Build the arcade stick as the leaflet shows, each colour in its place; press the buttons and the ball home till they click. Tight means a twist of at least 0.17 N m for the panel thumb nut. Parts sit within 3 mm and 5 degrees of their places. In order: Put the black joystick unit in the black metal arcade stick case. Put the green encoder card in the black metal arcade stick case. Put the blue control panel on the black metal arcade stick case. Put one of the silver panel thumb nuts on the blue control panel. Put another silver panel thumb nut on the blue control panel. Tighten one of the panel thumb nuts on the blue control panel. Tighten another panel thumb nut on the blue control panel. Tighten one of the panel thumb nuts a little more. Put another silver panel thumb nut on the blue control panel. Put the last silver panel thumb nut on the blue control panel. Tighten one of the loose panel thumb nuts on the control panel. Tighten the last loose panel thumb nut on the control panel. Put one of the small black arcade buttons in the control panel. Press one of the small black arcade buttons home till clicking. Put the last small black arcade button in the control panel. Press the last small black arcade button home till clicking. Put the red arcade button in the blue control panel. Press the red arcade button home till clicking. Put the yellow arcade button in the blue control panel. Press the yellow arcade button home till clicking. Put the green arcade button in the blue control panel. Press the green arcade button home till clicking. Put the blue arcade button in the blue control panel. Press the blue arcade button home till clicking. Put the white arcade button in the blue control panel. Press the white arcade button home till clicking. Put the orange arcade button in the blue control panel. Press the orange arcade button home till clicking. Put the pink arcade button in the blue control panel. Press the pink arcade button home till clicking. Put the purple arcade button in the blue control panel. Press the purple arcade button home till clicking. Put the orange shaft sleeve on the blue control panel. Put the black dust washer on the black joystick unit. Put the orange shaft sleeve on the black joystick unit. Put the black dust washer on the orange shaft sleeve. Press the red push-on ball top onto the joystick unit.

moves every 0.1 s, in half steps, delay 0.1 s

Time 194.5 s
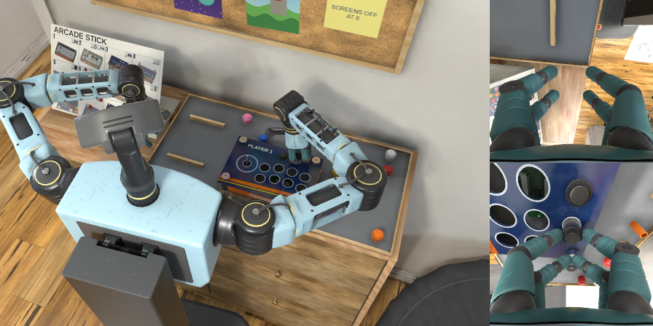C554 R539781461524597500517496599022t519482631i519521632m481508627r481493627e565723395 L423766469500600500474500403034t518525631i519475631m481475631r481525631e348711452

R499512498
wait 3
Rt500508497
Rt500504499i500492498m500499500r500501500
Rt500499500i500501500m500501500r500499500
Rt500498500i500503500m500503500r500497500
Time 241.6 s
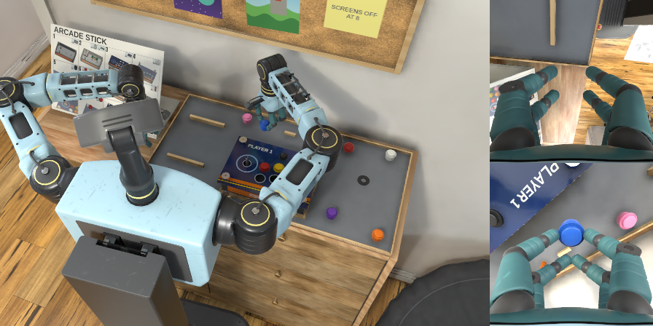C554 R515776493500600501445499583028t519478631i519522631m481507627r481492626e544723421 L422766469500600500474500403034t518525631i519475631m481475631r481525631e348711452

R571488385498544501500e586498406
R575496380498548501500e584498393
R573500378498548501500e574498390
R573500378498548501500e565500384
R572500377498548501500e556498379
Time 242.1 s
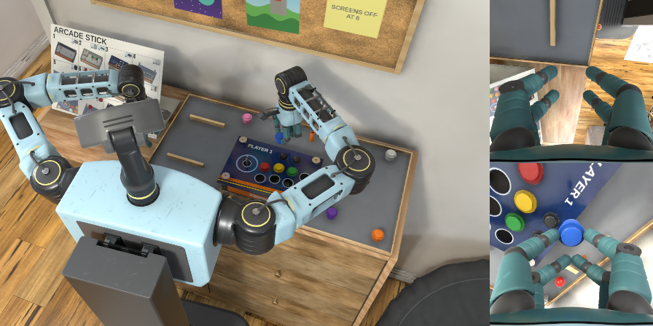C554 R528772473500600501470499595028t519478631i519522631m481507627r481492626e561722403 L423766469500600500474500403034t518525631i519475631m481475631r481525631e348711452

R572502377498548501500
R570514383498546501500
R563528393498542499500
R546542422496530499500
R527546452498518499500
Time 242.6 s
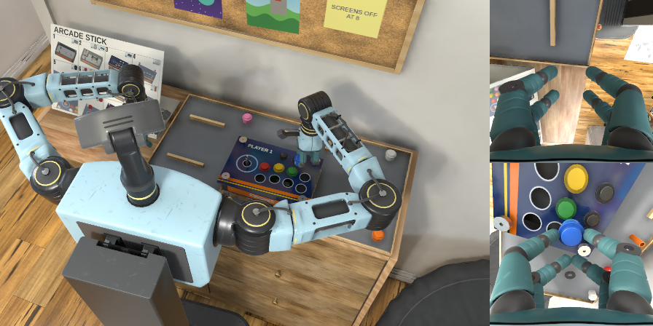C554 R542774451500600501500499600028t519478631i519522631m481507627r481492626e570722379 L423766469500600500474500403034t518525631i519475631m481475631r481525631e348711452

R511536476
hold
R499508496498502499500
hold
hold
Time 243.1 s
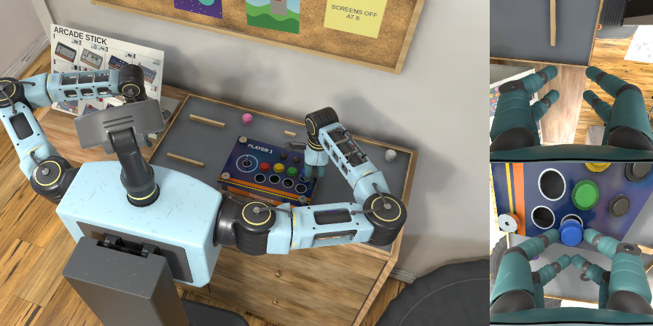C554 R546780446500600500508500600028t519478631i519522631m481507627r481492626e571723373 L423766469500600500474500403034t518525631i519475631m481475631r481525631e348711452

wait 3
R498498499
hold
R498498499
hold
hold
R498500499
R496502501
R496504501
R496508499
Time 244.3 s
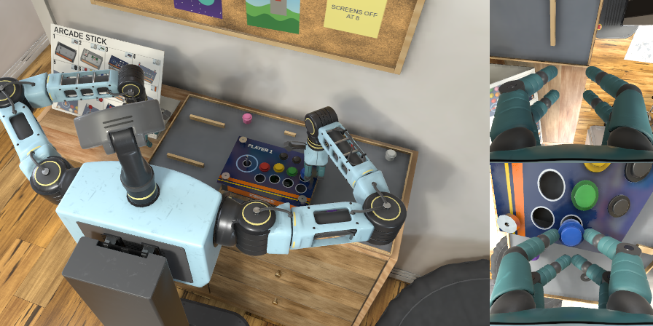C554 R546780446500600500508500600028t519478631i519522631m481507627r481492626e571723373 L423766469500600500474500403034t518525631i519475631m481475631r481525631e348711452

R499512498
R499514498
R499514498
R499514498
R499512498
